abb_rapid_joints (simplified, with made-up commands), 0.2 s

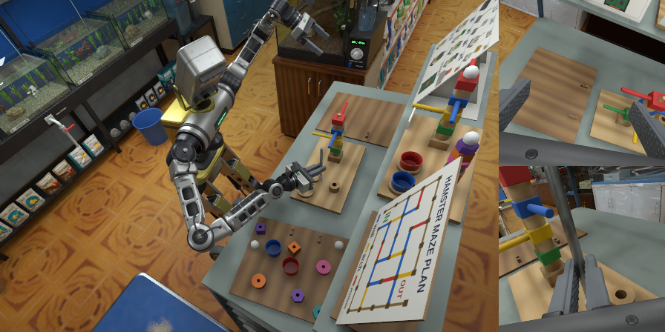R joints 53 52 -64 116 -143 16 32, 516 -57 136, 64 75 -14, 76 -65 0, 9. L joints 143 68 -91 109 -89 91 41, 434 319 407, 77 0 -64, 1 -100 0, 110. Torso joints 367. Base. Camera 647 -769 1010, -34 57 -75, 92 35 -16
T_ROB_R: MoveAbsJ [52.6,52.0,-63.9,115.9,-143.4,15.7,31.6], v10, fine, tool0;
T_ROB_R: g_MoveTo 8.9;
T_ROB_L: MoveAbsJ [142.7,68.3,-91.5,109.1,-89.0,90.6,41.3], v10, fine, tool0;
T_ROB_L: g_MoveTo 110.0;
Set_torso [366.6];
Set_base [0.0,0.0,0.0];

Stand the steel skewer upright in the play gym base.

T_ROB_R: MoveAbsJ [52.6,52.0,-63.9,115.8,-143.4,15.7,31.6], v10, fine, tool0;
T_ROB_R: g_MoveTo 0.0;
